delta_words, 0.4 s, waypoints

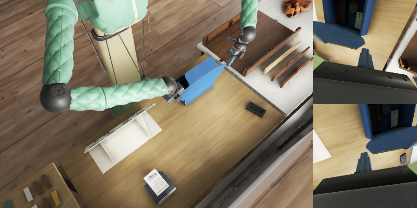R 59 1152 692, 27 94 20, 75 -33 57, 0. L 371 1152 925, -34 90 -26, 72 43 54, 0. Base. Camera 1333, -5 87 50, 100 5 0

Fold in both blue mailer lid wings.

R left 4 away 24 tipaway 3 tipright 4 L left 22 up 1 away 10 tipaway 0 B500500500
